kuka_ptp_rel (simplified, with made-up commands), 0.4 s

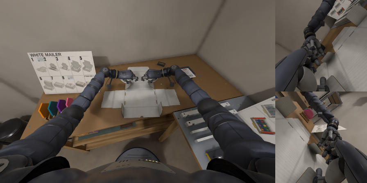R joints 53 21 -45 54 112 -69 -99, 632 -55 67, 21 51 -84, -18 86 47, 19, tips 17 24 107, 17 71 108, 6 43 74, -10 40 66, -22 39 59. L joints 44 18 -34 64 97 -66 -88, 626 35 69, 27 -48 -83, 9 87 -48, 19, tips 17 -23 106, 17 -70 108, 7 -43 74, -10 -40 66, -22 -39 59. Torso joints 700. Base. Head 1 52. Camera 125 1 585, 62 1 -79, 1 -100 0

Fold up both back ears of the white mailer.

R: PTP_REL {A1 0.05, A2 -0.09, A3 -0.02, A4 -0.17, A5 -0.01, A6 -0.02, A7 -0.05}
R: GRIP(18.9)
R: SET_thumb({thumb_x -0.6, thumb_y 0.2, thumb_z -1.1})
L: PTP_REL {A1 0.03, A2 -0.03, A3 0.03, A4 -0.16, A5 0.04, A6 -0.05, A7 -0.11}
L: GRIP(18.1)
L: SET_thumb({thumb_x -0.1, thumb_y -1.2, thumb_z -0.1})
